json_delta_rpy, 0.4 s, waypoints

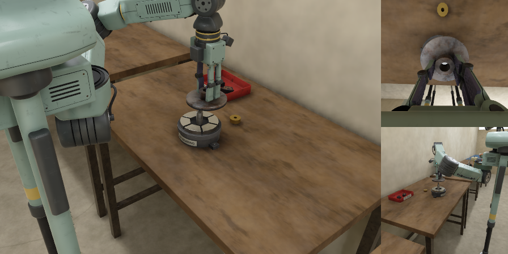R 586 17 922, 0 -1 -100, 4 -100 1, 40. Base. Camera 6 -694 1404, 50 67 -55, 81 -59 0

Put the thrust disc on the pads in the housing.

{"arm": {"position": {"x": -9.8, "y": 18.7, "z": -15.0}, "rotation": {"roll": 0.2, "pitch": 0.2, "yaw": 0.0}, "grip": 0.26}, "base": {"forward": -0.4, "left": -0.1, "turn_left": 0.0}}
